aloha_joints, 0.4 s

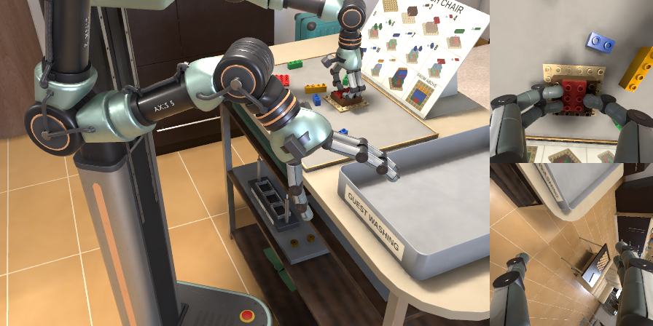R joints -23 1 139 0 -76 -4, 416 -243 243, 64 -1 -77, 77 9 63, 126, tips 0 -75 146, 12 74 147, -12 74 147. L joints -8 34 86 35 -78 -54, 364 448 36, 0 1 -100, -62 79 0, 26, tips 0 25 128, 12 -18 129, -12 -18 129. Torso joints 933. Base. Camera 433 -827 712, -23 78 -59, 97 26 -3
[-0.145, 0.601, 1.502, 0.602, -1.366, -0.941, 0.20, 0.000, 0.025, 0.128, 0.012, -0.018, 0.129, -0.012, -0.018, 0.129, -0.405, 0.023, 2.419, 0.004, -1.326, -0.069, 1.00, 0.000, -0.075, 0.146, 0.012, 0.074, 0.147, -0.012, 0.074, 0.147, 0.933, 0.000, 0.000, 0.000]

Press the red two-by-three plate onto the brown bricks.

[-0.140, 0.593, 1.481, 0.603, -1.357, -0.953, 0.08, 0.000, 0.015, 0.126, 0.012, -0.012, 0.127, -0.012, -0.012, 0.127, -0.399, 0.010, 2.419, -0.003, -1.333, -0.079, 1.00, 0.000, -0.075, 0.146, 0.012, 0.074, 0.147, -0.012, 0.074, 0.147, 0.932, 0.000, 0.000, 0.000]
